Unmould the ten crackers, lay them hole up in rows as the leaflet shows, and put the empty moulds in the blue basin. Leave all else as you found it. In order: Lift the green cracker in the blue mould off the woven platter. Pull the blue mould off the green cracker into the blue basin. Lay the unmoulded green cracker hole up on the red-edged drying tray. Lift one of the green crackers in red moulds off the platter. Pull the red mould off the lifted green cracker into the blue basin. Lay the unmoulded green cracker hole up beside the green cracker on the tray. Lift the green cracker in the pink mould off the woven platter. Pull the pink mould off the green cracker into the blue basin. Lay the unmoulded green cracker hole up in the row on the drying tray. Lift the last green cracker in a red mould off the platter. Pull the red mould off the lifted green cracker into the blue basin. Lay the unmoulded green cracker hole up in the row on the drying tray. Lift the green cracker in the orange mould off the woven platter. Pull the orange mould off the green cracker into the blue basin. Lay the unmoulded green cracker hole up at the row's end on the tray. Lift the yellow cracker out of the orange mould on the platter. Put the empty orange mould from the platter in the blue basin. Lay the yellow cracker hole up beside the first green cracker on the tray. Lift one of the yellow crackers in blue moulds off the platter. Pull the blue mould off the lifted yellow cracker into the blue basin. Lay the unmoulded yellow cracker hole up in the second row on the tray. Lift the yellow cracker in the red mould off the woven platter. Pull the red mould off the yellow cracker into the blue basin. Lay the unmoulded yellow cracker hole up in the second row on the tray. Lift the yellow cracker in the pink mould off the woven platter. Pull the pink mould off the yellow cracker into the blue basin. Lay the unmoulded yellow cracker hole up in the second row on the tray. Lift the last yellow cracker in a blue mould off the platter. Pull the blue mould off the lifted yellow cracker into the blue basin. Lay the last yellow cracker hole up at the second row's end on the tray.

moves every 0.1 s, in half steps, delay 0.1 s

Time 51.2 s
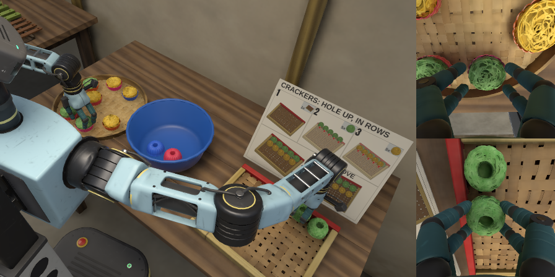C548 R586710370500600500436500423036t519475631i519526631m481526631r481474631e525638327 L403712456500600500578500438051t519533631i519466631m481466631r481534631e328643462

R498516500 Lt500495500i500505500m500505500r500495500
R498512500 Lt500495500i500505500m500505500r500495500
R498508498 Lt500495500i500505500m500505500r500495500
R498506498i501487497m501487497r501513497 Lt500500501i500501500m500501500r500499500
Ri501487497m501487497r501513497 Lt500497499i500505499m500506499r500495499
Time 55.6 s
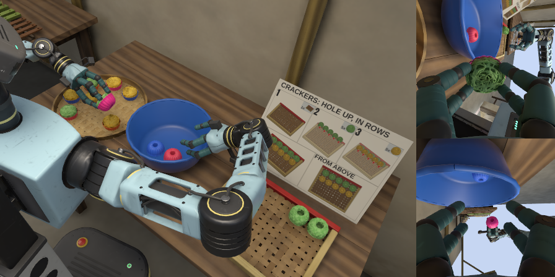C548 R501679411428556541448497415057t519464631i519536631m481536631r481464631e518627317 L429675446579542455534409476037t519526631i519473631m481473631r481527631e311651452

R374466558523496534500 L529468486477496468500
R374466558523496534500 L531470486477496466500
R374466558523496534500 L531472486477496466500
R374468558521496533500 L535480483479496465500
R374468558521496533500 L537488479479496465500e526554500
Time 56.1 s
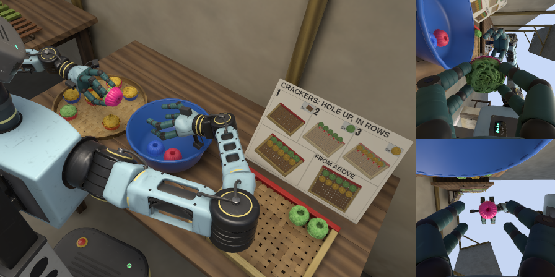C548 R475672424416531545452498412057t519464631i519536631m481536631r481464631e523636323 L436668443587514453512401492037t519526631i519473631m481473631r481527631e313658452

R386468551520496531500 L537494479482496469500e528558498
R405472541518498527500 L531496482484496475500e526552496
R434480529511500519500 L521498486489498483500
R461488515
R482494505502500504500
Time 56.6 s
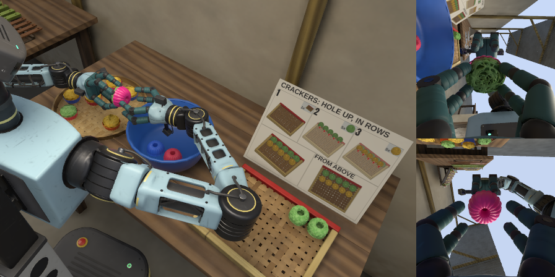C548 R455666433411509545455500411057t519464631i519536631m481536631r481464631e527653336 L443667440589492454493400504037t519526631i519473631m481473631r481527631e319670451

hold
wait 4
R500500498
R500502498
hold
hold
